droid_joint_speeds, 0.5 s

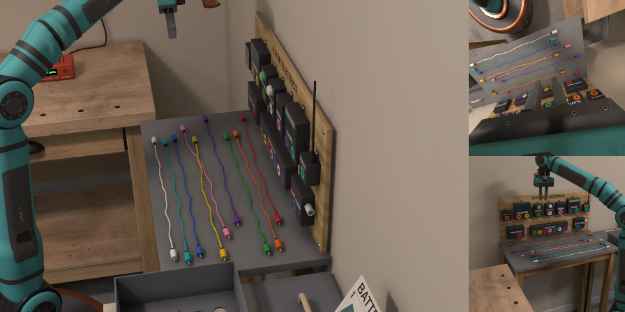R joints -46 0 69 -2 108 40, 451 400 382, 5 1 -100, -10 99 0, 20. Camera 698 -1391 1088, -4 85 -52, 100 3 -3

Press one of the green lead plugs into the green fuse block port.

[0.18, -0.22, 0.74, 0.29, -1.26, -1.50, 0.82]
